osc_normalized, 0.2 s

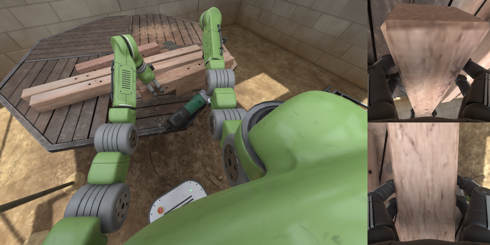R 624 -549 106, 1 -29 -96, -100 3 -2, 83, tips 18 -53 147, 18 46 147, -18 47 147, -18 -52 147. L 635 -170 110, 20 -32 -92, 98 3 20, 88, tips 19 51 147, 18 -53 147, -18 -52 147, -18 48 147. Camera 96 -39 570, 47 -27 -84, -50 -87 0

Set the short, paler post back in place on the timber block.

[-0.001, 0.000, 0.000, 0.000, 0.000, 0.000, -0.40, 0.000, -0.027, -0.001, 0.000, 0.028, 0.000, 0.000, 0.025, 0.000, 0.000, -0.027, 0.000, 0.001, 0.002, 0.001, 0.000, 0.000, 0.000, -0.47, 0.000, 0.025, 0.000, 0.000, -0.031, -0.001, 0.000, -0.031, -0.001, 0.000, 0.032, 0.000]
